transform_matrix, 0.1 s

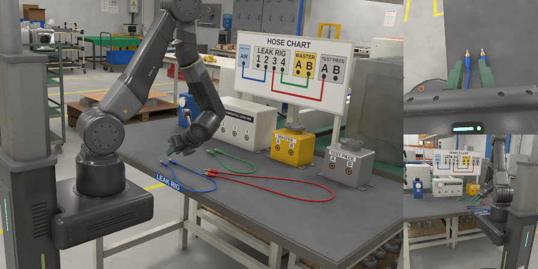R 380 60 66, 7 78 -62, 100 -9 0, 27. Base. Camera -491 -1040 549, 65 71 -28, 75 -66 5
matrix: 0.058 0.996 0.069 0.380 0.614 -0.090 0.784 0.060 0.787 -0.004 -0.617 0.066; gripper: 0.027
base: 0.000 0.000 0.000

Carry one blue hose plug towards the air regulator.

matrix: 0.067 0.995 0.077 0.375 0.613 -0.102 0.783 0.081 0.787 -0.005 -0.617 0.044
